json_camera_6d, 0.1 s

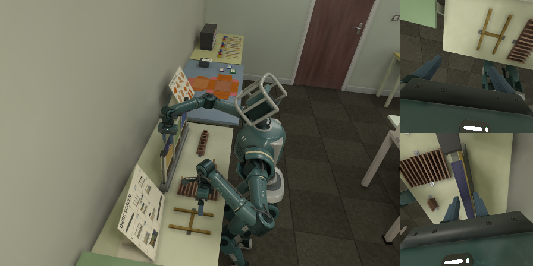R -193 51 1714, -5 81 58, -99 -14 10, 32. L 13 312 1265, -5 81 58, 16 -57 81, 110. Base. Camera 1342, 5 -81 -58
{"right": {"position": [-0.193, 0.051, 1.714], "rotation": [-0.162, 0.567, -0.807, -0.985, -0.136, 0.102], "gripper": 0.032}, "left": {"position": [0.013, 0.312, 1.265], "rotation": [-0.985, -0.135, 0.104, 0.163, -0.569, 0.806], "gripper": 0.110}, "base": [0.000, 0.000, 0.000]}

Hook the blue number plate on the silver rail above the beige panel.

{"right": {"position": [-0.187, 0.024, 1.693], "rotation": [-0.162, 0.567, -0.807, -0.985, -0.136, 0.102], "gripper": 0.032}, "left": {"position": [0.013, 0.312, 1.265], "rotation": [-0.985, -0.135, 0.104, 0.163, -0.569, 0.806], "gripper": 0.110}, "base": [0.000, 0.000, 0.000]}
